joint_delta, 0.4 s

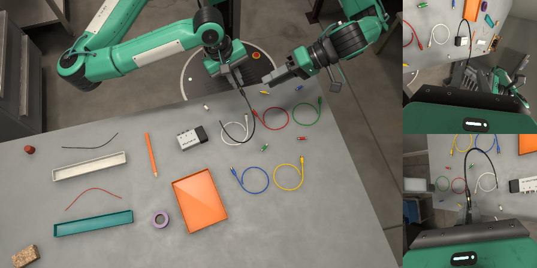R joints 76 53 -65 133 -101 88 75, 474 -165 206, 29 25 -93, 6 -97 -24, 9. L joints 54 14 -42 103 -92 79 -111, 528 -92 245, -14 -84 -53, 7 -54 84, 33. Torso joints 615. Camera 915 -366 974, -39 6 -92, 34 94 -9

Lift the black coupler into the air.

R499509510493516487467491 L494477473488474483496497
